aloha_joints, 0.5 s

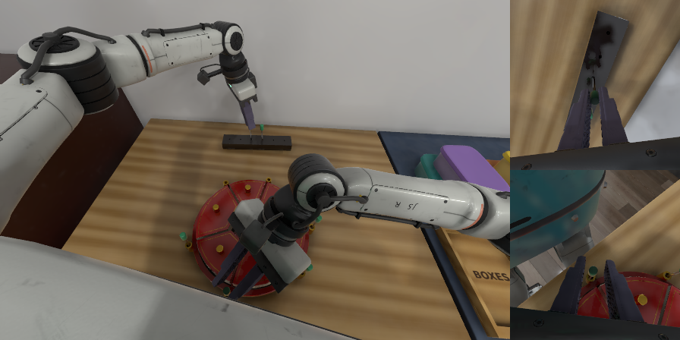R joints 69 18 -85 119 -83 70 -44, 179 83 864, -48 40 -78, 63 77 1, 27. L joints 92 21 -99 51 101 -74 -24, 649 166 861, 13 -16 -98, 79 61 0, 13. Torso joints 311. Base. Head 14 52. Camera 143 19 1273, 60 15 -78, 25 -97 0
[1.597, 0.371, -1.721, 0.888, 1.759, -1.289, -0.415, 0.10, 1.200, 0.309, -1.477, 2.083, -1.440, 1.217, -0.774, 0.21, 0.311, 0.000, 0.000, 0.000, 0.251, 0.900]

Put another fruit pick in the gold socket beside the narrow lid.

[1.684, 0.559, -1.749, 1.266, 1.761, -1.312, -0.376, 0.00, 1.238, 0.367, -1.391, 1.973, -1.403, 1.208, -0.720, 0.24, 0.311, 0.000, 0.000, 0.000, 0.252, 0.900]
